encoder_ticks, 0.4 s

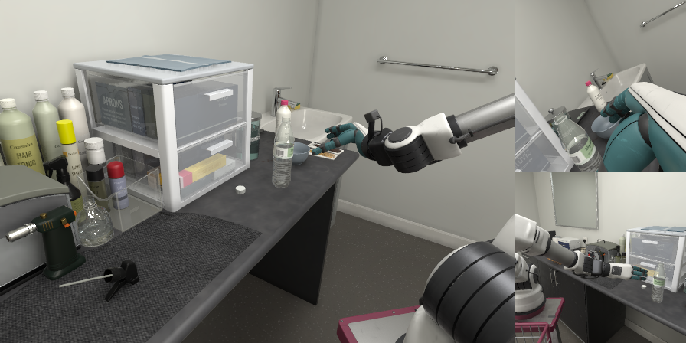R joints -8 -49 -94 145 9 -44 13, 270 -619 198, 67 -61 -42, -62 -77 13, 96, tips 15 -12 123, 21 106 124, 4 106 125, -13 107 122. Camera 618 111 479, -21 -88 -43, -98 22 4
1959,1494,983,3699,2149,1545,2199,96,15,-12,123,21,106,124,4,106,125,-13,107,122

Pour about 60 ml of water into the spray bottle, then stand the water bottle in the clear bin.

1814,1447,884,3632,2225,1421,2239,96,15,-12,123,21,106,124,4,106,125,-13,107,122
